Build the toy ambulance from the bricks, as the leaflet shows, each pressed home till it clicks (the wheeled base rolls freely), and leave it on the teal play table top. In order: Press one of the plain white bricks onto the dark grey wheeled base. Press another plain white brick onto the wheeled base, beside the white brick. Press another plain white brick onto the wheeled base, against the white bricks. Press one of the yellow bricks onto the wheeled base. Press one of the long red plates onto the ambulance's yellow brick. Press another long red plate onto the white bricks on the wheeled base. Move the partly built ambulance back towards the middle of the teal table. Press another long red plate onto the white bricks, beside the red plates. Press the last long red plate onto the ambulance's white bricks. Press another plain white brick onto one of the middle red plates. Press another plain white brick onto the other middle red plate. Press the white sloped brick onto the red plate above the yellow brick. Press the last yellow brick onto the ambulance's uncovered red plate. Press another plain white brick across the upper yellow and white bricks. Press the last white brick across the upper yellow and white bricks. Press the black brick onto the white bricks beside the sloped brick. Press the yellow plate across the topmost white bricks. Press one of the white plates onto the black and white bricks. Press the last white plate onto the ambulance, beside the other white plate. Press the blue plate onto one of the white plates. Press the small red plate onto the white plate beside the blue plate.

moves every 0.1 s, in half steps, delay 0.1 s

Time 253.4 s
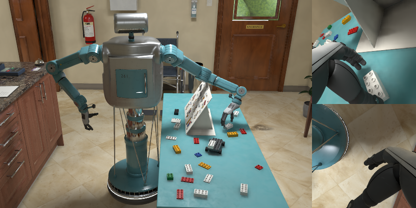C524 R389751750544555571465583457096t515488623i521606624m504606625e334647745 L621734713500600500575500566076t515500624i521408625m504408626e582663752

hold
hold
L506502501500502500500
L512504504500506500500
L512508504
L507512504500504500500t500497500i500503500m500502500
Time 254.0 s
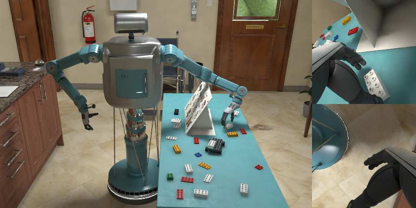C524 R389751750544555571465583457096t515488623i521606624m504606625e334647745 L623735714500600500577500564076t515499624i521408625m504408626e583663750

L504520502t500494500
L502524501t500497500i500502500
L500520500t500494500i500505500m500505500
L500512500t500494500i500505500
L500506500t500494500i500505500m500505500
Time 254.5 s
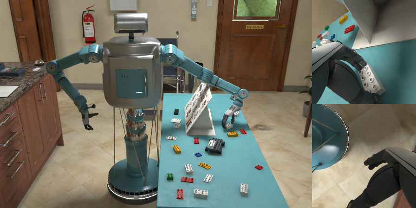C524 R389751750544555571465583457096t515488623i521606624m504606625e334647745 L624739714500600500578500563067t515494624i521412625m504411626e584663745

Lt500495500i500505500m500505500
Lt500494500i500504500m500502499
Lt501479498i500513499m500506499
L500496500t502465493i500521497m500511498
L500470500t503461490i499525496m500513497
L500436500500498500500t503461490i499526495m500515497
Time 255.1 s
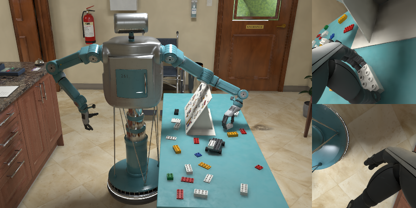C524 R389751750544555571465583457096t515488623i521606624m504606625e334647745 L624740714500600500578500563058t515489624i521416625m504415625e584663745

L498404499500496500500
L497384496499494502500
L496374491499492502500
L493372483499490502500
L489374477500490500500
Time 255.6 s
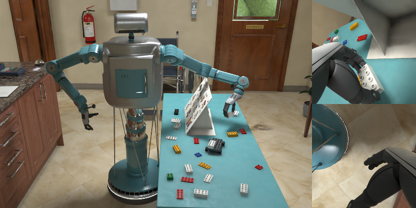C524 R389751750544555571465583457096t515488623i521606624m504606625e334647745 L623714713500600500575500566057t515488624i521416625m504416625e583657759

L488376471500488500500
L485378463499488502500
L481380454501488503500
L475388443501488503500
L470398431499486502500
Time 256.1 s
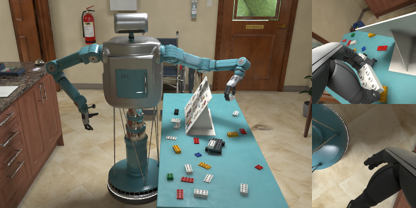C524 R389751750544555571465583457096t515488623i521606624m504606625e334647745 L620681705501600500568499574057t515488624i521416625m504416625e585649762

L462422411499486502500
L456450397499486502500e525478463
L452492391499486502500
L452528391497486501500
L457556395497486501500
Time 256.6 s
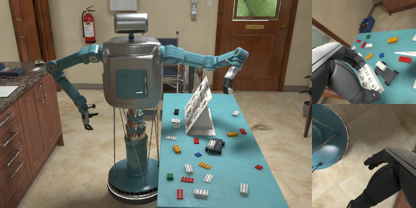C524 R389751750544555571465583457096t515488623i521606624m504606625e334647745 L608666678500600501557499582057t515488624i521416625m504416625e592644751

L457574402498486499500
L459584408498486499500e512492468
L463588414497488501500
L468596421497488501500
L473606430498488499500
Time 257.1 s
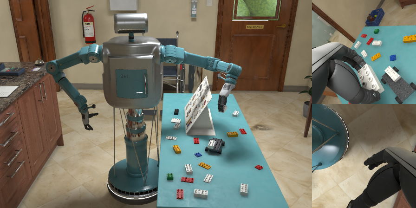C524 R389751750544555571465583457096t515488623i521606624m504606625e334647745 L597683656499600501548499588057t515488624i521416625m504416625e595642743

L475614443498490499500
L480618456496492498500e511474443
L491608473496492498500e508476448
L502594487498492499500e498512463
L503578495
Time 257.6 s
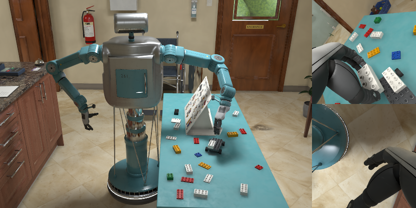C524 R389751750544555571465583457096t515488623i521606624m504606625e334647745 L591714642500600501539500592057t515488624i521416625m504416625e598639727

L499562497498498499500
L500536500
L500514500
hold
hold
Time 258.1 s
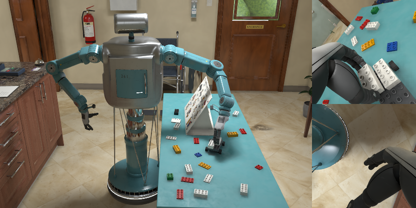C524 R389751750544555571465583457096t515488623i521606624m504606625e334647745 L591725641500600500537500593057t515488624i521416625m504416625e596646726

L503502495500502500500
L503506490
L502516492
L499522497
L497522501
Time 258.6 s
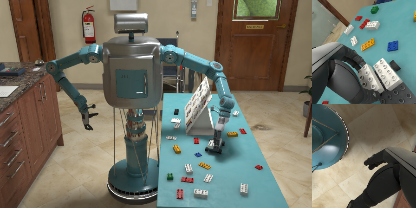C524 R389751750544555571465583457096t515488623i521606624m504606625e334647745 L591727640500600500538500592057t515488624i521416625m504416625e594650725

L496516500
L497512501
L500510500
L500512500
L500514500
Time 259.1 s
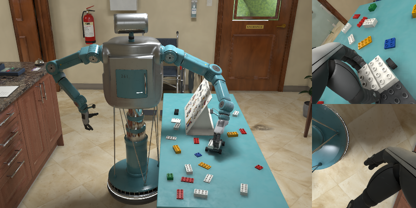C524 R389751750544555571465583457096t515488623i521606624m504606625e334647745 L591731640500600500538500592057t515488624i521416625m504416625e593652725

L499520502
L501526503
L502534505
L502538505
hold
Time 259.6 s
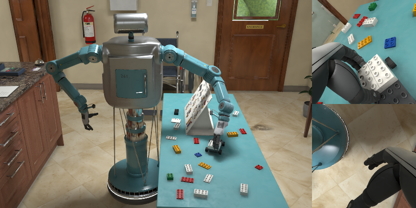C524 R389751751544555571465583457096t515488623i521606624m504606625e334647745 L590732639499600499538501592057t516488624i521417625m504416625e592655724

L502534510
hold
hold
L504520511t501479497i500513499m500507499
L504506511t501500500i500500501m500501500
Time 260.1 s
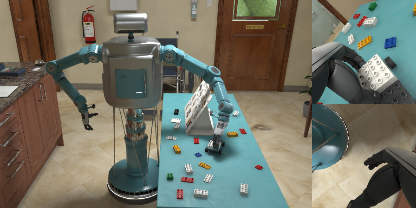C524 R389751751544555571465583457096t515488623i521606624m504606625e334647745 L590733638500600499538501592057t516489624i521417625m504417625e592655724

L501502507t500501500i500499500m500499500
L500500504t500501500i500499500m500498500
Lt500501500i500498500m500498500
L500500500t500501500i500497500m500497500
Lt500508500i500492500m500492501
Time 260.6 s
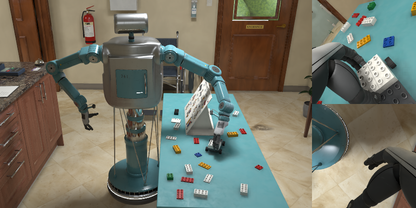C524 R389751750544555571465583457096t515488623i521606624m504606625e334647745 L591732640500600500538500592063t516492624i521415625m504414625e592654725

Lm500492501
Lt499505500i500497500m500496500
L500496500t499501500m500501500
L500476500m500501500
L500452500t500499500
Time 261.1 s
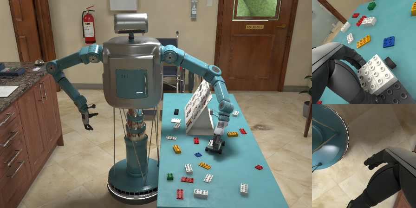C524 R389751750544555571465583457096t515488623i521606624m504606625e334647745 L591732640500600500538500592077t515500624i521408625m504407625e592654725

L500440500e522440505
L500444500
L500464500
hold
hold
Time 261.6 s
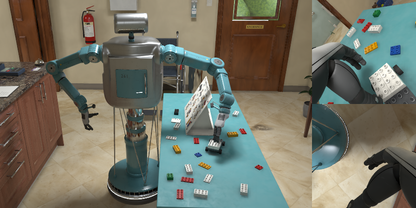C524 R389751750544555571465583457096t515488623i521606624m504606625e334647745 L591719640500600500538500592076t515499624i521408625m504408625e597641725

hold
R500496500 L500496500
R500486500e500486500 L500484500e493506510
R500470500e501470503 L500468500e487506516
R500456500e500456504 L499454502e487496516
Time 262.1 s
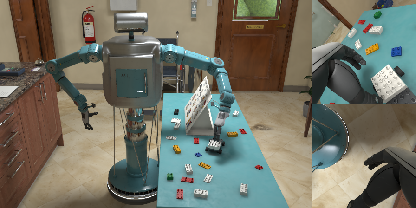C524 R389748750544555571465583457096t515488623i521606624m504606625e333646745 L591717640499600500538500592076t515499624i521408625m504408625e597641726

R500448500e496450503 L500446500498500499500e491484513
R501448498e496450503 L500448500e493478510
R500454500e500454504 L500454500e493476505
R499458502e501458507 L500458500e490476502
R499454502e499456506 L500456500e490476502
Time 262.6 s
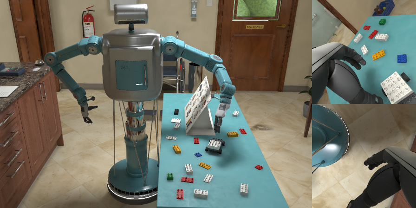C524 R389734750544555571465583457096t515488623i521606624m504606625e333631746 L591702640500600499538501592076t515499624i521408625m504408625e594636729

R500454500e500456504 L500458500e490476502
R500462500e502462505 L500464500e489478499
R500476500e504474506 L500476500502500501500e486486497
Le490500497
R500498500
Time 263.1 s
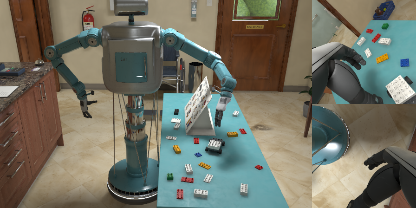C524 R389726750544555571465583457096t515488623i521606624m504606625e334623748 L591695640499600500538501592076t515499624i521408625m504408625e591632730

hold
hold
hold
R500500500 L500502500
R500510500e499510497 L500512500e493522501
R500526500e499524493 L500528500e488544501
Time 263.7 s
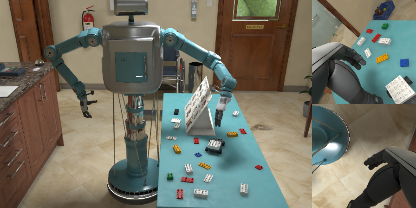C524 R389726750544555571465583457096t515488623i521606624m504606625e334623748 L591695640499600500538500592076t515499624i521408625m504408625e591632730

R500536500e499534493 L498536499e490554502
R500532500e499532493 L498530499e493548501
R500518500e498518495 L500516500e493534501
Le493516501
hold
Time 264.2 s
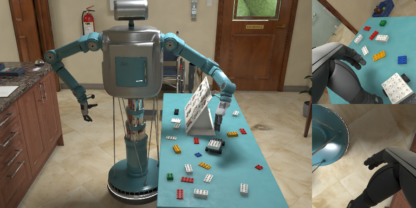C524 R389733750544555571465583457096t515488623i521606624m504606625e333630746 L591702640499600500538500592076t515499624i521408625m504408625e588644730

hold
hold
hold
Le512482499
Le525460499
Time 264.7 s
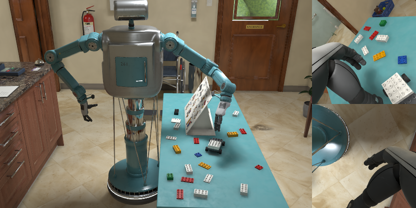C524 R389733750544555571465583457096t515488623i521606624m504606625e334630746 L591702640499600500538500592076t515499624i521408625m504408625e588643730

Le530444497
Le529442492
Le524444488
Le518450487
hold
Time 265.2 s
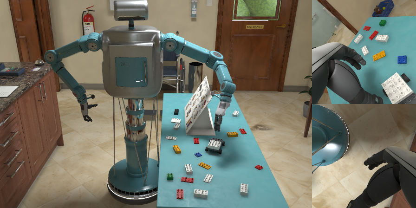C524 R389733750544555571465583457096t515488623i521606624m504606625e334630746 L591702640500600500538500592076t515499624i521408625m504408625e595629727

hold
hold
hold
L519480498501484498500
L540462496501466498500e519434498
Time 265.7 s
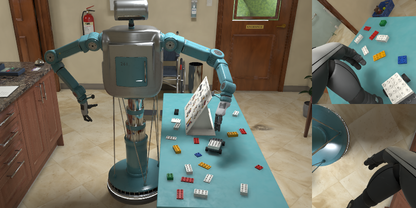C524 R389733750544555571465583457096t515488623i521606624m504606625e334630746 L592701640500600500534500594076t515499624i521408625m504408625e596626727

L545456496500456500500
L534462495500456500500e514388471
L531466496500456500500e506372447
L532472503500458500500e493390452
L523484512500464500500e494442481
